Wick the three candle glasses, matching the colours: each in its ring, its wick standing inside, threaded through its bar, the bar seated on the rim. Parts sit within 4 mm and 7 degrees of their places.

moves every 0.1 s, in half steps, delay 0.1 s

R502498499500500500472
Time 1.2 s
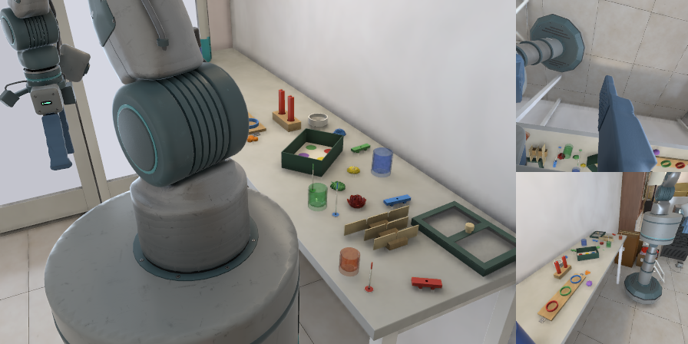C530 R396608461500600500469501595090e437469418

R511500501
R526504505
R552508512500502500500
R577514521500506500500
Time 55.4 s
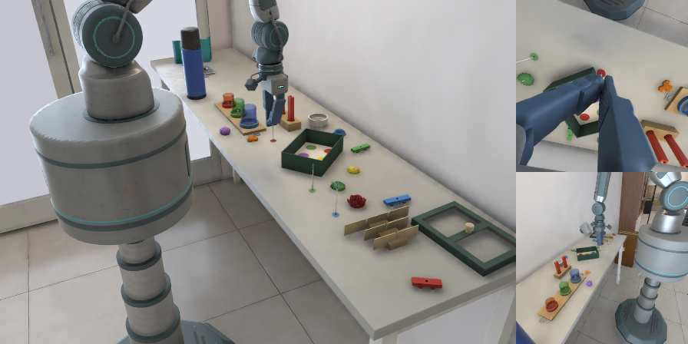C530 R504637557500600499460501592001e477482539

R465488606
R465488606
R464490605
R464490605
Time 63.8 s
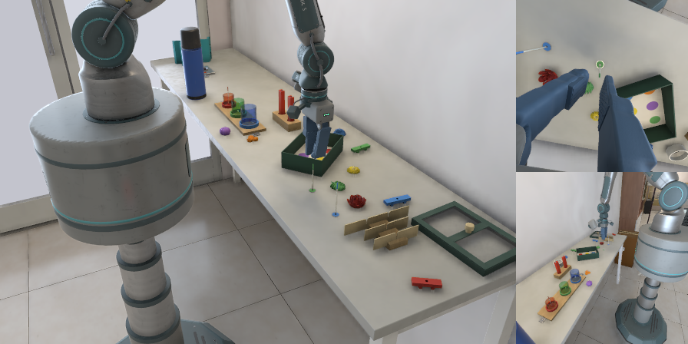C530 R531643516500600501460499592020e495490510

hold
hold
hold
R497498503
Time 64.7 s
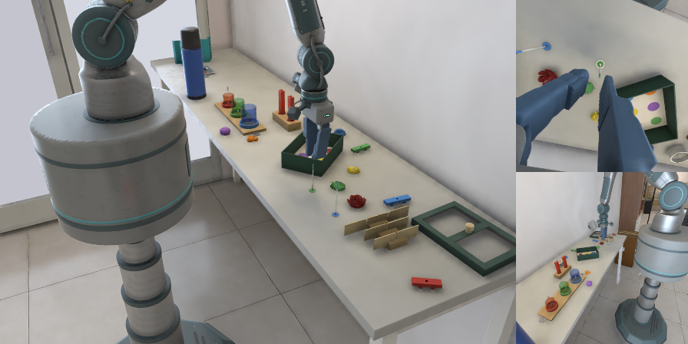C530 R531644517500600500460500592020e495490511

R496526501
R498542501
R498550499
R498542499
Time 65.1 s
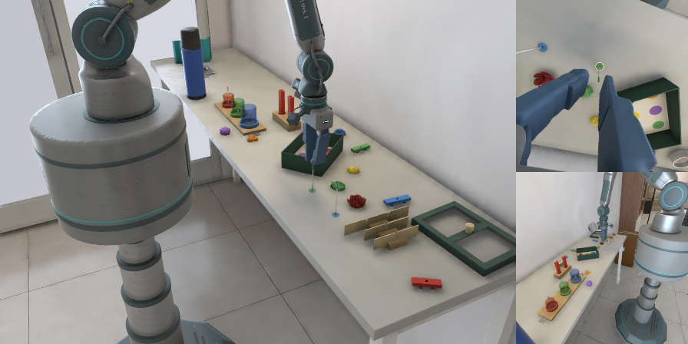C530 R531651517500600500460500592020e500497511

R498526501
R498510501
R496504501
R498500501
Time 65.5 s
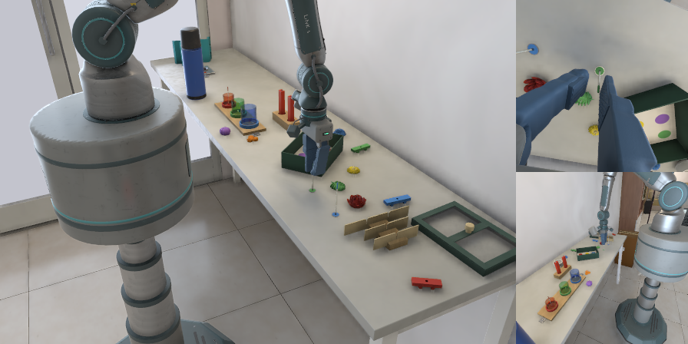C530 R530656517500600500460500592020e502500512

hold
R500498500500500500480
hold
hold
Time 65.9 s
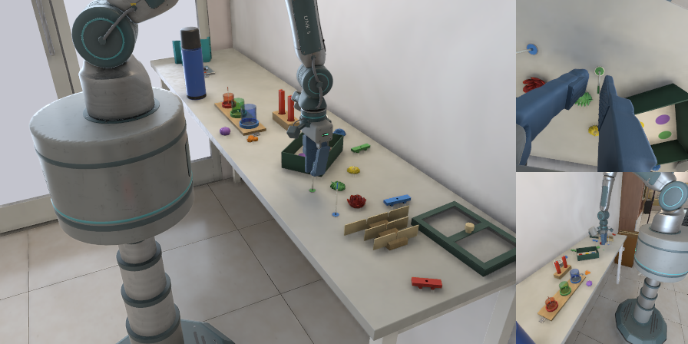C530 R531656517500600500460500592017e502500512

hold
hold
hold
R498494499
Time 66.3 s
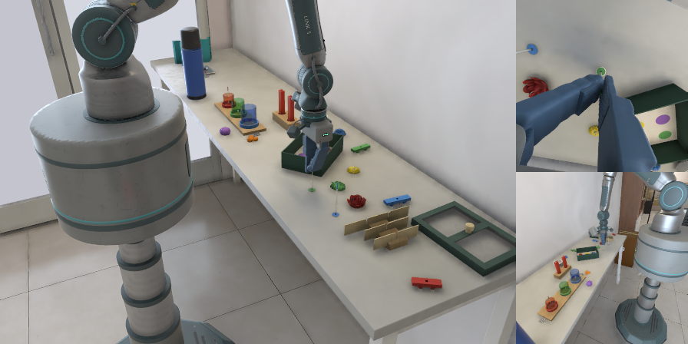C530 R531656517500600500460500592001e502500512

R496486499
R496476501
R498462501
R498452501
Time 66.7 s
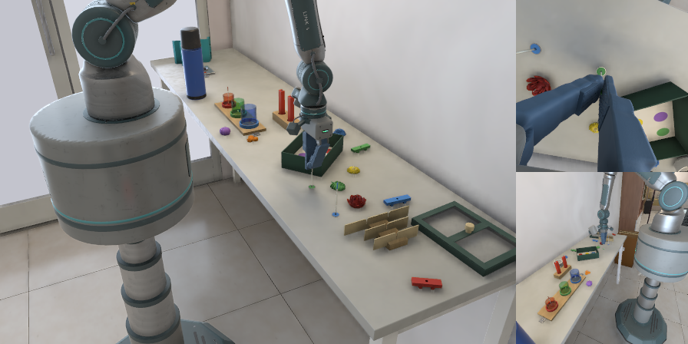C530 R531652517500600500460500592001e500497511

R496454499
R498466501
R498482501
hold
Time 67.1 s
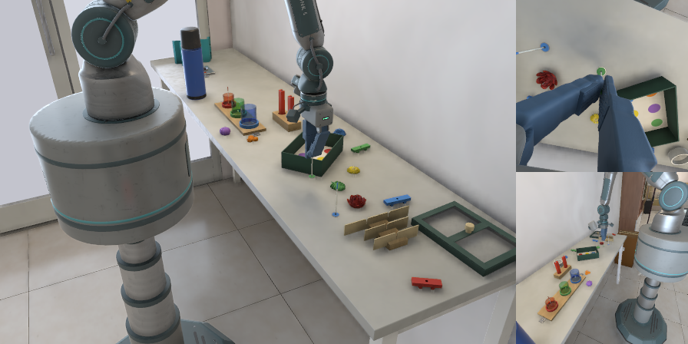C530 R530645517500600500460500592001e496492511

hold
R494488508
R489476520
R478468546
R467470570
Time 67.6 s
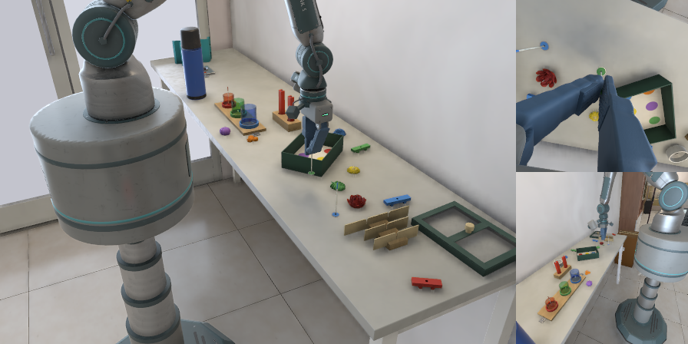C530 R530643519500600500460500592001e494489512

R460474589
R458480598
R457484601
R457486601
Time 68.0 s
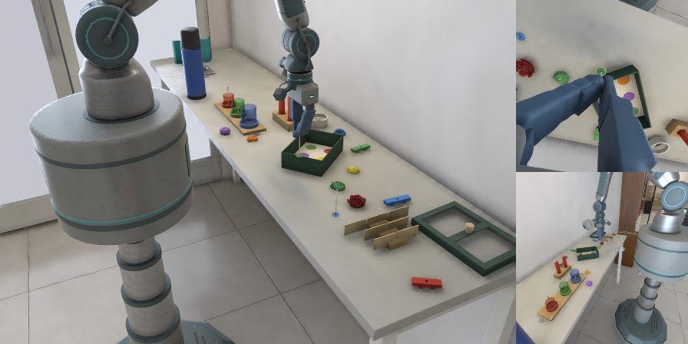C530 R521637538500600499460501592001e485484527

R456488599
R456490599
R457490601
R457488601
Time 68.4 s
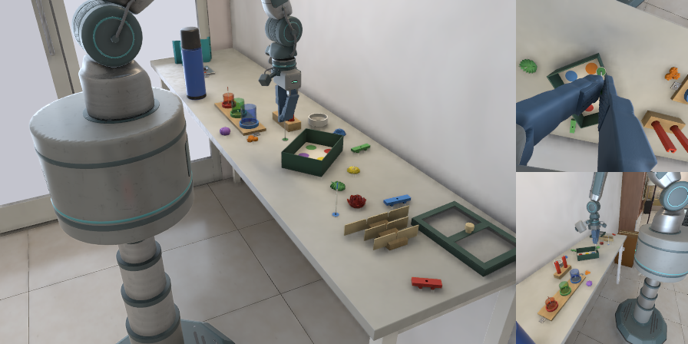C530 R512635559500600499460501592001e478484540

R456488599
R456490599
R456490599
R456490599
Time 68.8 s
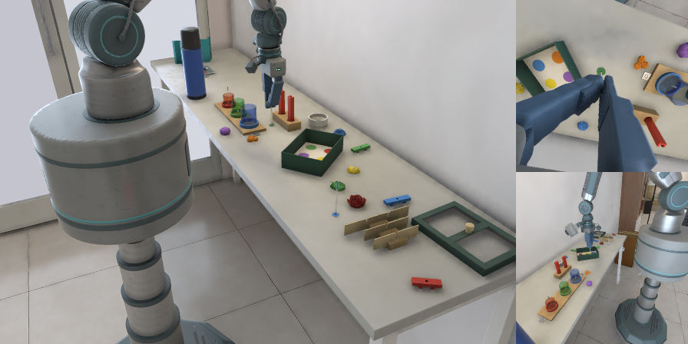C530 R503633581500600499460501592001e470485551

R456488599
R456488599
R458488596
R458490596
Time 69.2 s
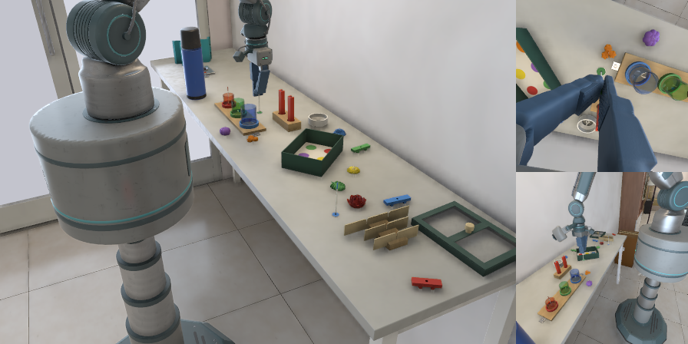C530 R494632602500600499460501592001e462487561

R458490598
R456490599
R456492597
R458496596
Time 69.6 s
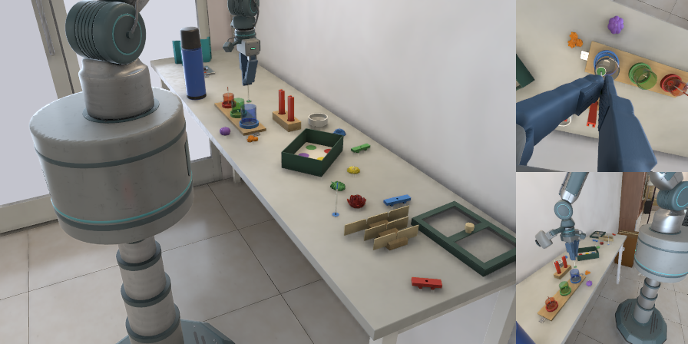C530 R486630621500600499460501592001e457491568

R460502591
R463510580
R475516556
R486518529
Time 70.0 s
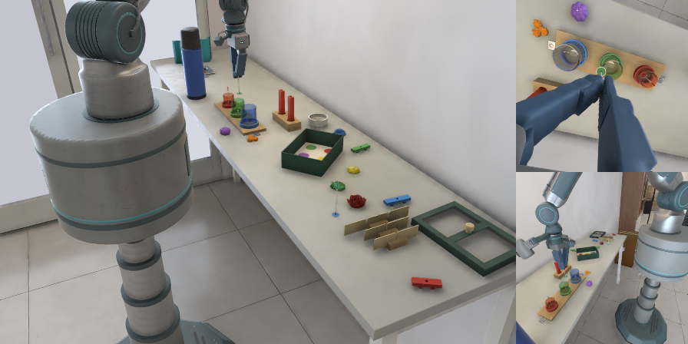C530 R478631640500600499460501592001e451499578

R495510510
hold
hold
hold
